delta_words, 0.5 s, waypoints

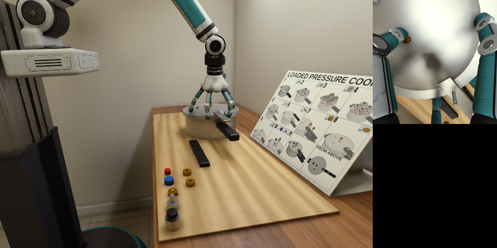R 103 207 841, -1 99 14, 13 14 -98, 125, tips 0 -74 147, 90 -29 145, 45 54 146, -36 56 146, -90 -29 145. Base. Camera 328, -1 30 96, 100 4 0

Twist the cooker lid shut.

R down 1 away 1 tipleft 1 close 14t500509501i500500500m495494501r501493501l500500500 B500500500
